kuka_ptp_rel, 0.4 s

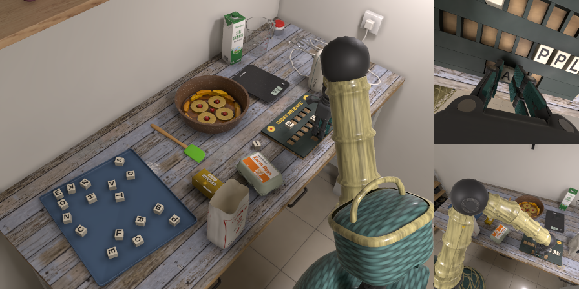R joints 153 15 -62 115 26 -43 -72, 380 -725 38, 1 0 -100, -17 -99 0, 23. Torso joints 481. Base. Camera 147 506 1217, 33 -59 -74, -85 -52 4

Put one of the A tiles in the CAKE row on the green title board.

PTP_REL {A1 0.19, A2 0.03, A3 0.09, A4 0.03, A5 -0.14, A6 0.07, A7 -0.31}
GRIP(36.4)
